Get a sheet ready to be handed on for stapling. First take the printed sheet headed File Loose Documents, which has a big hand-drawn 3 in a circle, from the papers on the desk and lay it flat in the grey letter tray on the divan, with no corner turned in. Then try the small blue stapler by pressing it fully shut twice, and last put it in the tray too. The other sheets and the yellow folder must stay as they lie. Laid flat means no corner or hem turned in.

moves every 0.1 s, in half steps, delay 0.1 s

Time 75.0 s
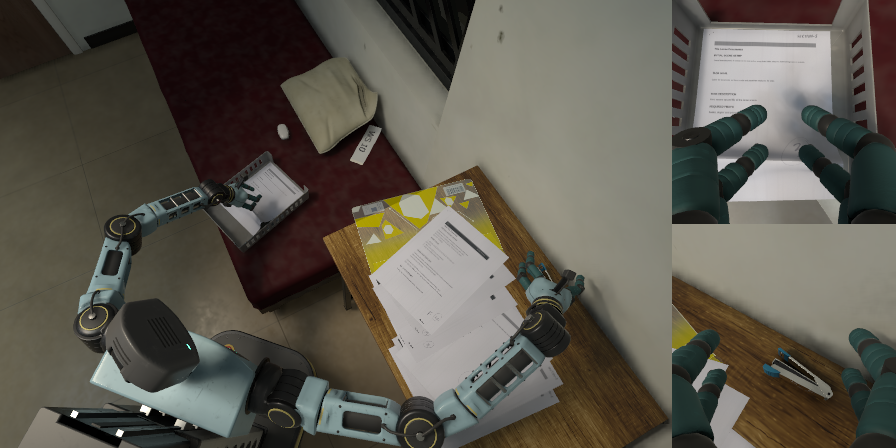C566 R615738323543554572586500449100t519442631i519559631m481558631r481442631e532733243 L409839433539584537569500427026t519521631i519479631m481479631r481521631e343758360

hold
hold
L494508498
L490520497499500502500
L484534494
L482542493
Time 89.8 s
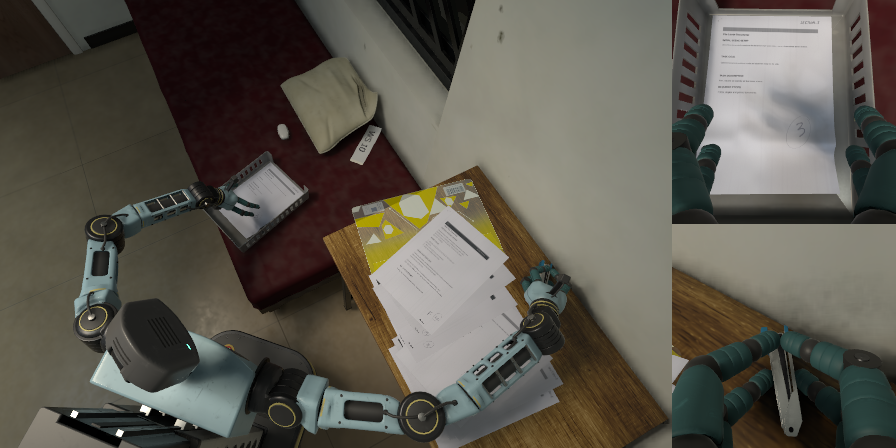C566 R621755326542555572586500449002t519488629i519506627m481515630r481484630e532733247 L401836428538585536569500427109t519563631i519437631m481437631r481562631e332754359

Rt500506497i500492496m500486494r500514494
Rm500486494
Ri500495498r500513495
Rt500501500
Rt500498501i500502501m500493497r500508497
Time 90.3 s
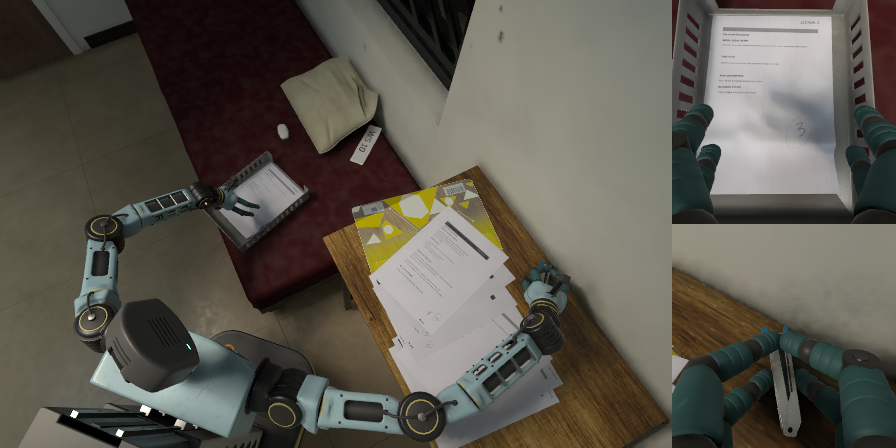C566 R621755326542555572586500449000t519491627i519504626m481514629r481485630e532733247 L401836428538585536569500427109t519563631i519437631m481437631r481562631e332754359

Rt500494502i500510503m500501500r500501500
Rt500496502i500507503m500498500r500503500
Rt500501500i500499500m500490497r500510497
Rt500506498i500492497m500485495r500514495
Rr500514494
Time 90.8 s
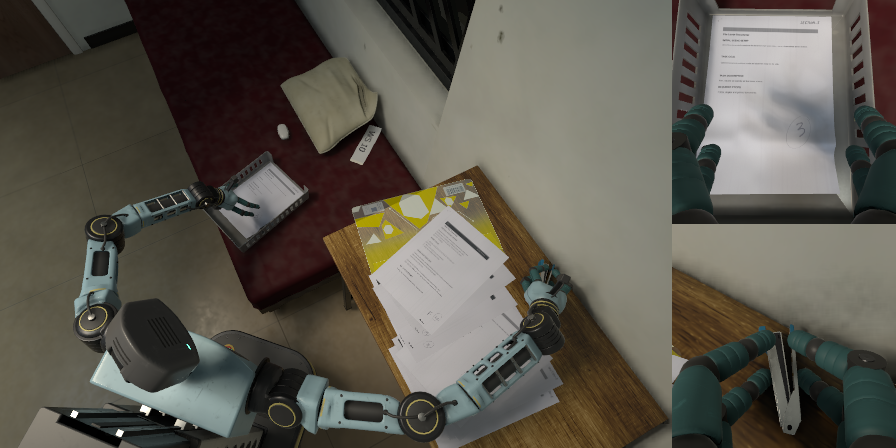C566 R621755326542555572586500449005t519488629i519509628m481516630r481484631e532733247 L401836428538585536569500427109t519563631i519437631m481437631r481562631e332754359

Rt500503499
Ri500498499
Rt500495502i500507503m500498499r500503499
Rt500493502i500509503m500501500r500500499
Rt500496501i500506502m500498499r500503499
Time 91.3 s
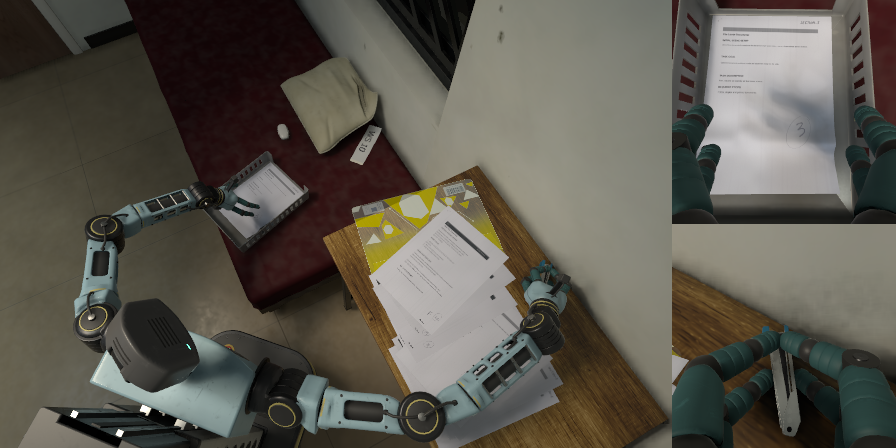C566 R621755326542555572586500449002t519489629i519507628m481515630r481484630e532733247 L401836428538585536569500427109t519563631i519437631m481437631r481562631e332754359

Rt500502499i500497498m500489496r500511496
Rt500506497i500491496m500485494r500515494
Rt500506498r500514495
Rt500505499i500494498m500486495r500514495
Rt500503500
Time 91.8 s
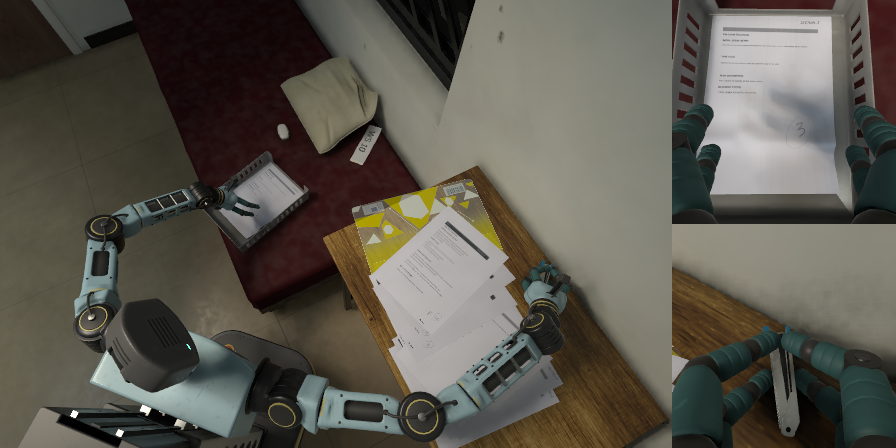C566 R621755326542555572586500449000t519490627i519505626m481514629r481485630e532733247 L401836428538585536569500427109t519563631i519437631m481437631r481562631e332754359

Rt500500501i500501501m500491497r500510497
Rt500494502i500508503m500499500r500502500
hold
Rt500499500i500501501m500493498r500508497
Rt500506498i500492497m500485494r500515494
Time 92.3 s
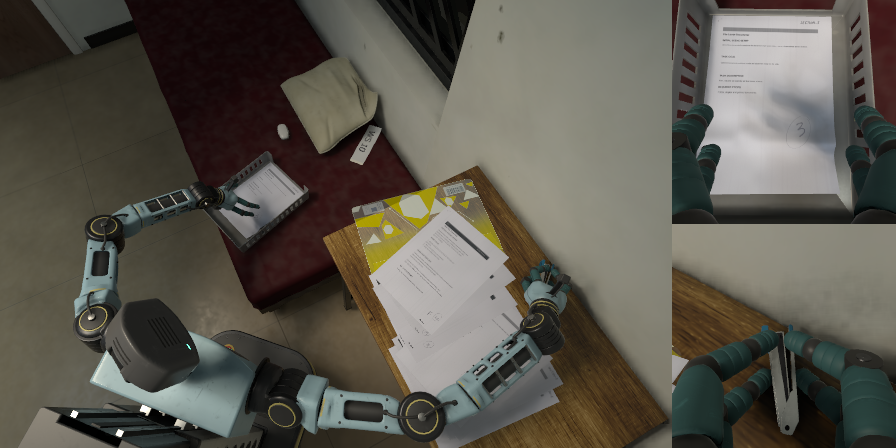C566 R621755326542555572586500449008t519487630i519510629m481517631r481483631e532733247 L401836428538585536569500427109t519563631i519437631m481437631r481562631e332754359

Ri500490496r500516494
hold
Rt500502499i500496498
Rt500496501i500505502m500496498r500504498
Rt500494502i500508503m500499500r500502500
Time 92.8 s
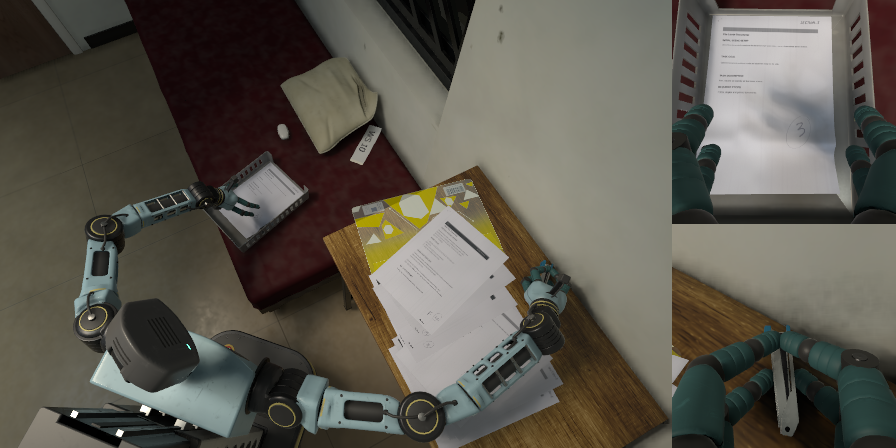C566 R621755326542555572586500449000t519491628i519504627m481514630r481485630e532733247 L401836428538585536569500427109t519563631i519437631m481437631r481562631e332754359

hold
Rt500501500i500499500m500491497r500509497
Rt500507497i500491496m500485494r500516494
Rm500484493r500516493
Rm500486494
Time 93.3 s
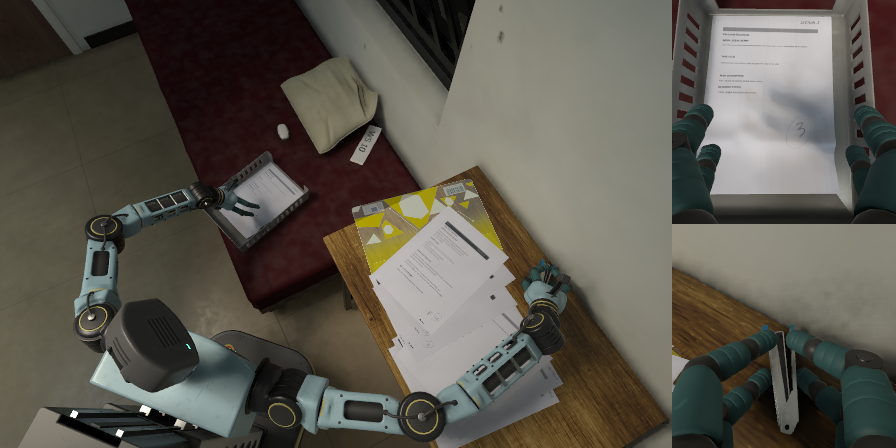C566 R621755326542555572586500449000t519491628i519506627m481515630r481485630e532733247 L401836428538585536569500427109t519563631i519437631m481437631r481562631e332754359

Rr500513494
Rt500496502i500505502m500496499r500504498
Rt500494502i500508503m500499500r500501499
Rt500495502
Rt500501500i500499500m500492497r500509497
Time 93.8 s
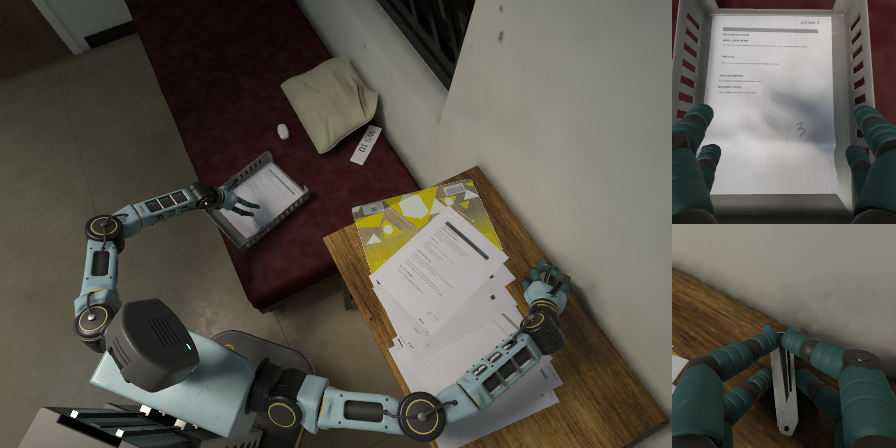C566 R621755326542555572586500449006t519487629i519509628m481516631r481483630e532733247 L401836428538585536569500427109t519563631i519437631m481437631r481562631e332754359

Rt500507497i500491496m500485494r500516494
Ri500490496
Rt500504498
hold
Rt500496502i500505502m500496499r500504499
